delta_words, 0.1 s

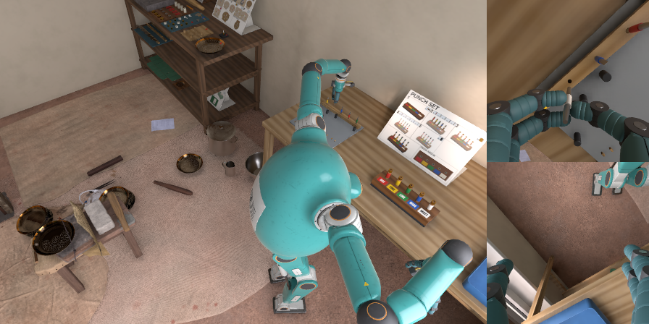R 572 1068 411, 0 100 0, -7 0 100, 126, tips 0 -75 146, 12 74 147, -12 74 147. L 534 1218 1555, 1 100 5, -14 5 -99, 0, tips 0 10 130, 12 -9 131, -12 -4 129. Base. Camera 1306, 0 75 66, 100 0 0

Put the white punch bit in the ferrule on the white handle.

R right 0 L right 2 up 15 near 6t500497499i500506497m500500500
